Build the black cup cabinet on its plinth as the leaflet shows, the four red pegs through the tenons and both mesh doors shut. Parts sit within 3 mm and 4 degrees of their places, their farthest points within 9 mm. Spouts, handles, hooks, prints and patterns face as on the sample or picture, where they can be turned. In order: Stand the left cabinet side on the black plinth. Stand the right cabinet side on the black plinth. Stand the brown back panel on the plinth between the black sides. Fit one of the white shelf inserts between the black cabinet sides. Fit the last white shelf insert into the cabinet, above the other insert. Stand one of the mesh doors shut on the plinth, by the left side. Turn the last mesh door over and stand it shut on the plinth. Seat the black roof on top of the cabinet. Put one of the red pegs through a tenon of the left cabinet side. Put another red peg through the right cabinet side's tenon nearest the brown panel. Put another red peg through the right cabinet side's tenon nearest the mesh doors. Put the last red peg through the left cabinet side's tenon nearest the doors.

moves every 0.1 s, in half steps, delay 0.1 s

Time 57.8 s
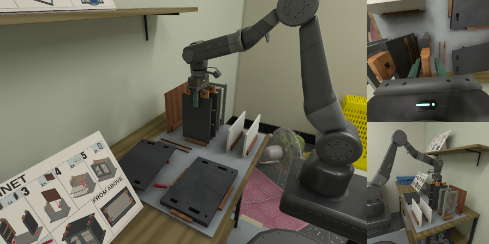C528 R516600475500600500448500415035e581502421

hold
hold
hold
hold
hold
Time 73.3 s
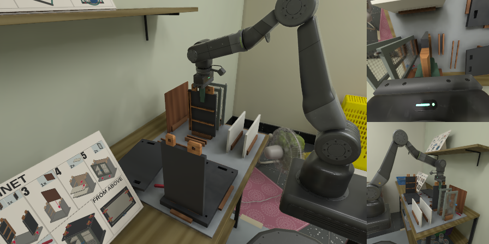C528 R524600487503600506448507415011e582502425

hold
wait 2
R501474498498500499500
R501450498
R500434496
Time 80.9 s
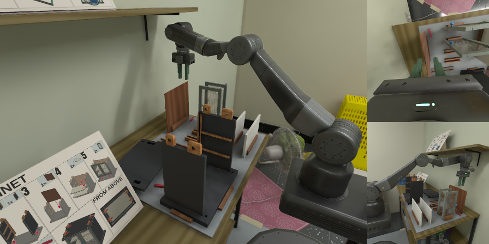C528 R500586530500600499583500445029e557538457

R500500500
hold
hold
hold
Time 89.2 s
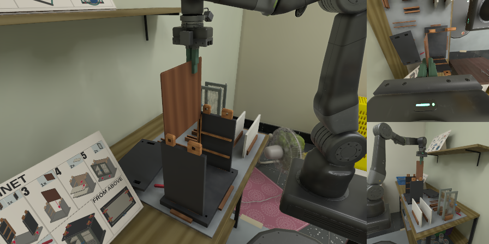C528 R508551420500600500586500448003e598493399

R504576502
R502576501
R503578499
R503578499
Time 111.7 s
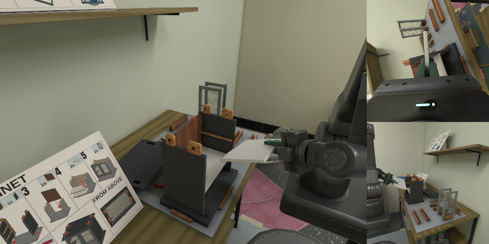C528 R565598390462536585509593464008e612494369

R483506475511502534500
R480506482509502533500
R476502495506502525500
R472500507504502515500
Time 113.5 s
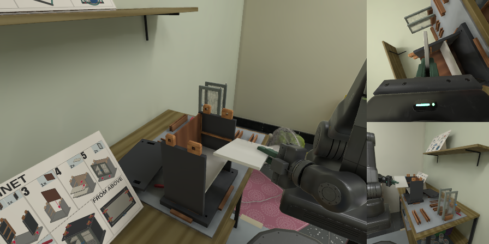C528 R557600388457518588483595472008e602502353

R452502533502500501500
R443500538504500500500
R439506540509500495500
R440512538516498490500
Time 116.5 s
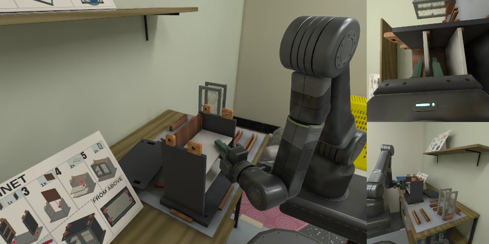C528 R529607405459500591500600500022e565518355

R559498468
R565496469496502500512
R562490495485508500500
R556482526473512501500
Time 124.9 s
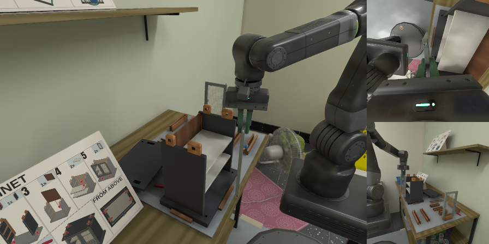C528 R542585385502600500406502534009e623490397

R437514442501528503500
R438518471499522502500
R448518498499512502500
R463514514
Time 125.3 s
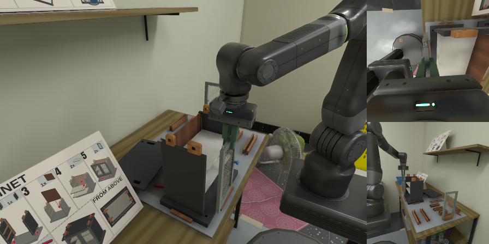C528 R529588375500600500414500551009e610491391

R479506512
hold
hold
hold
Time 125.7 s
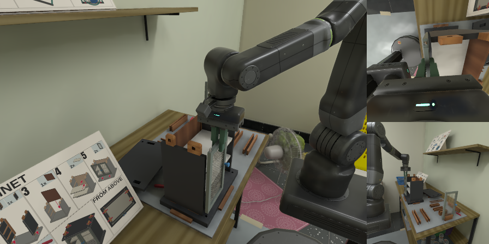C528 R525590377500600500414500552009e607491391

hold
R501500503
R502500505
hold
hold
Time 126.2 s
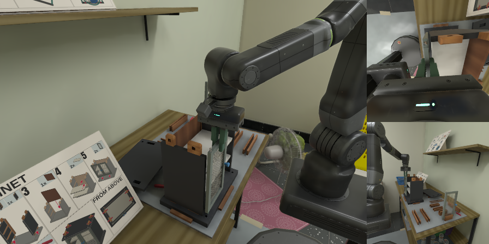C528 R525590377500600500414500551009e607491391

hold
R497506501
R496512500
R497516501
R500516500
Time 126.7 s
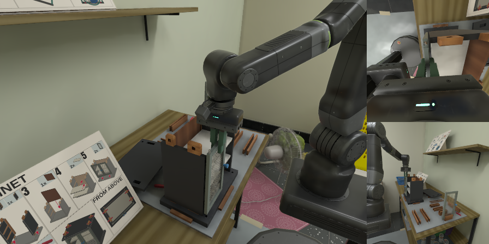C528 R524592377500600500414500551009e606492390

R502514501
R502512501
R502506501
hold
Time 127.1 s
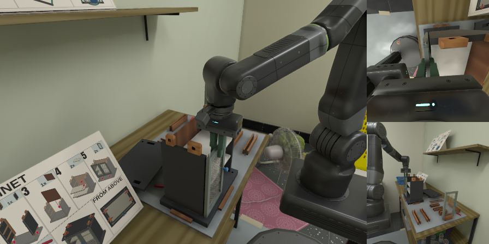C528 R524595377500600500414500551009e604492390

hold
R501500503500500500515
hold
hold
hold
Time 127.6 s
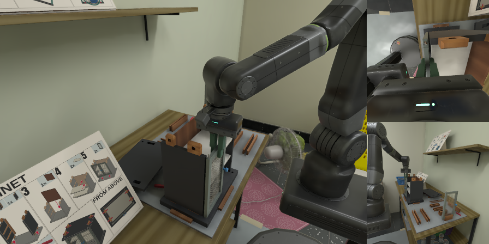C528 R524595377500600500414500551018e604492390

hold
hold
R502488501
R502468501
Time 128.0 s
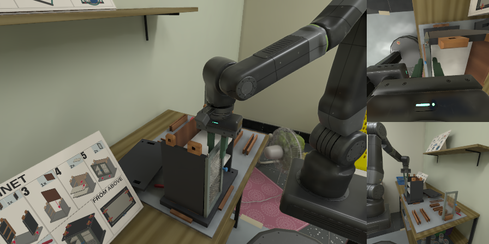C528 R524595377500600500414500552024e604492390

R502450501
R502440501
R504442515497504505512
R507454543493512515500
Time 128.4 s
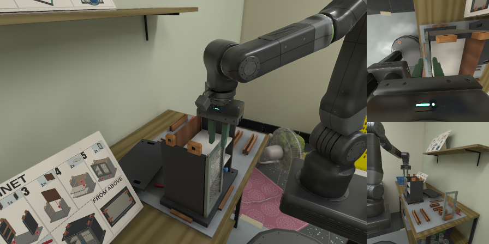C528 R524582378498600500415499553024e611491392

R511466571490518522500
R513474590488520525500
R516480600488520525500
R516482602489518524500
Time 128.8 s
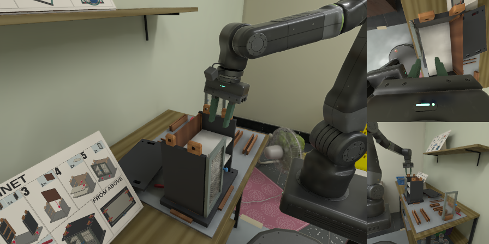C528 R527576396480598492425490565036e626490398

R516482604492518523500
R515484602492518523500
R516488602491520524500
R518494603491520524500
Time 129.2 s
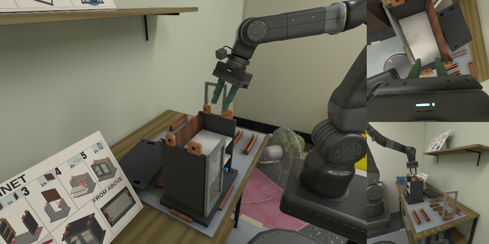C528 R530573416464593489435483574036e634490396

R520506600493520525500
R523524594495522526500
R527536585494522528500
R526544576494522528500
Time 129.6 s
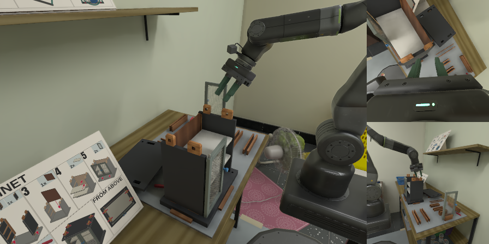C528 R536577440441581491455476586036e635491391

R526546572494522528500
R525548569494524528500
R527548570495524526500
R528548568495522526500
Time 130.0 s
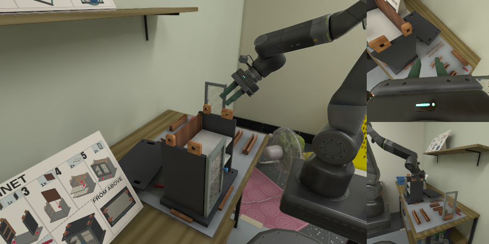C528 R542588456425566499476474593036e626490395

R527546565495522529500
R527546565495524529500
R529546566495524526500
R530544569496522527500
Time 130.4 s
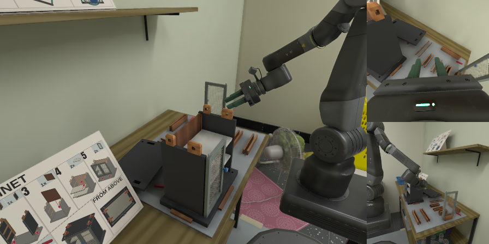C528 R548598471414549512499475597036e617491414

R529546566495522529500
R530546564495524529500
R531546565495524529500
R531546565495522529500
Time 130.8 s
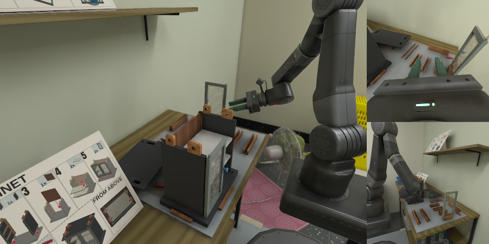C528 R555609486408530526521481596036e616501444

R530546564496522527500
R531544563496524527500
R527542561495524529500
R521538558495522529500
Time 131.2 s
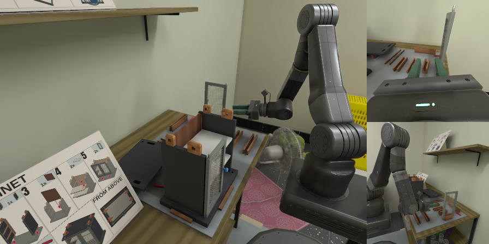C528 R561619501410511542541491591036e621518470

R508530550496520522500
R494518537499516517500
R488508521499510511500
R494502508
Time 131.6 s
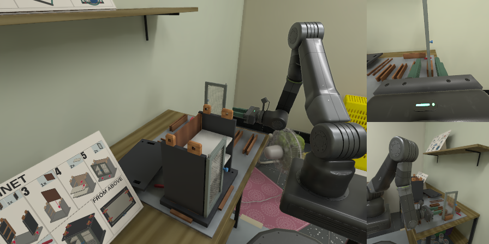C528 R562624509414500551551499586036e621529480

R500498500499500502500
R501498498
hold
hold
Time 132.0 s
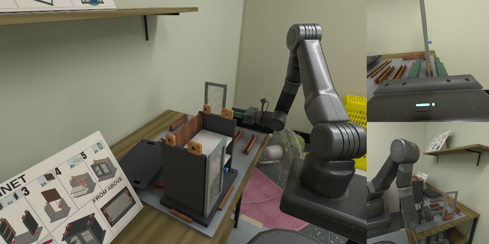C528 R561624510415500552552500585036e620530481

R487498505
R473498512501502498500
R463498518
R459498523
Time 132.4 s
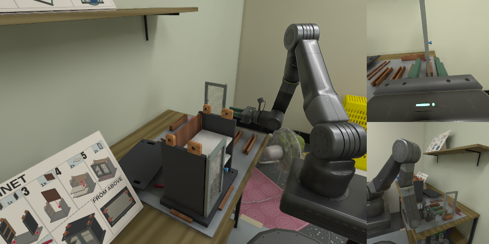C528 R556624513415500553553500585036e616530481

R462500520
R472500513
R488498508
hold
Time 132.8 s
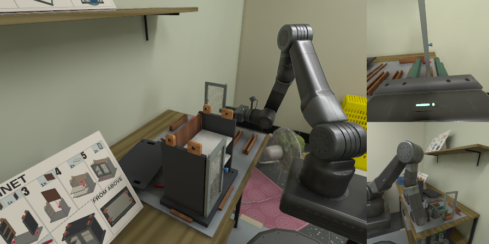C528 R550624517415500553553500585036e611530481

hold
R499498497500500500464
R499498497
hold
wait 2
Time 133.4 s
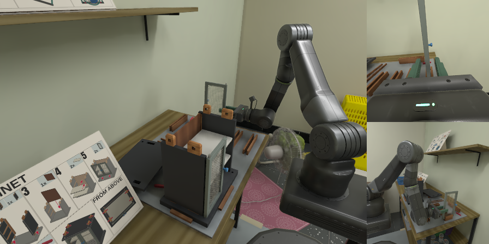C528 R550624517415500553553500585021e611530481

hold
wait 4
R500498496
hold
R500498496
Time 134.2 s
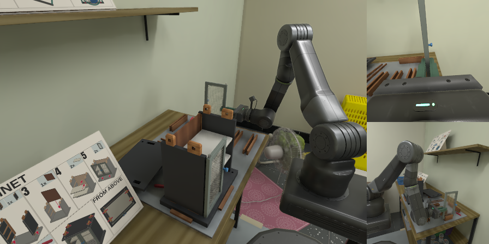C528 R550624517415500553553500585009e611530480

hold
hold
R500474496
R500448496
R500432496
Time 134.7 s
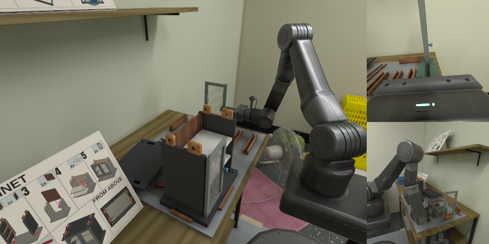C528 R550620516415500553553499585009e611525476

R502430501503498499500
R509440515514498493500
R517456525529498485500
R511476518556498469500
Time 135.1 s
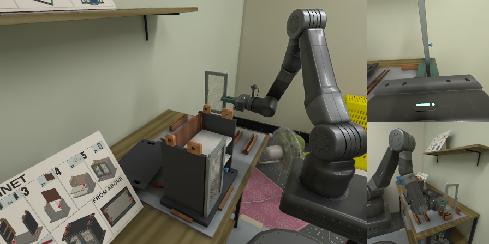C528 R551607519414500552551491585009e614515466

R504490506581500454500
R500498500591502447500
R499498497591502445500
R500498496591500445500
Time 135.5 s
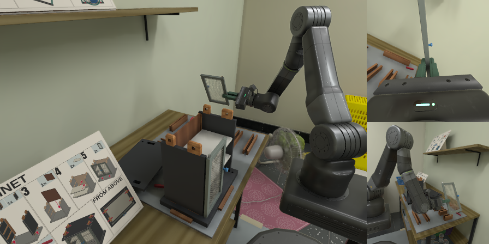C528 R552605520414500551536429560009e615515466

R502498496594500444500
R501498498594500444500
R501498498591500445500
R499498497593500446500
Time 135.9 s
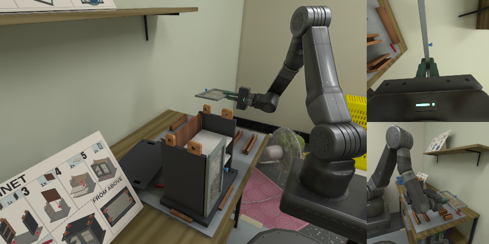C528 R552605520414500551497400495009e615515466

R499498497594500444500
R501498498594500444500
R501498498588500448500
R503500503567502460500
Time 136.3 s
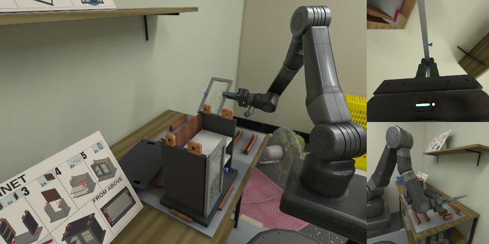C528 R552605520414500551461437433009e615515466

R506502507545502474500
R507502508533500482500
R506502507525500485500
R504500502515500491500
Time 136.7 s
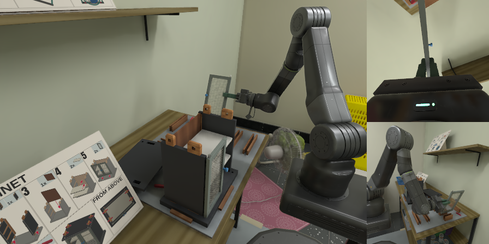C528 R553606522414500551451471418009e615516467

R501498498
hold
R499498497500500500500
hold
R501508498
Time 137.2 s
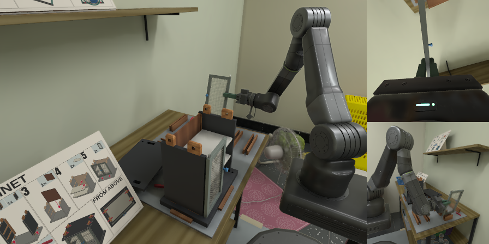C528 R553606523414500551450476417009e615516467

R502516501
R502510505
R504502506503500499500
R504500502503500497500
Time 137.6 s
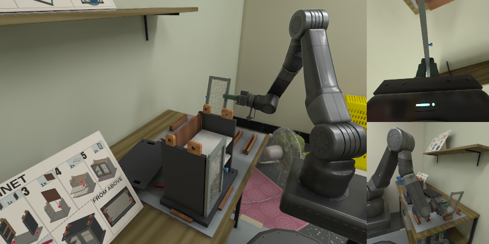C528 R554608524414500551450476416009e616518469

R501500498506502496500
R491502481518502489500
R483506466528500482500
R482512467527500484500
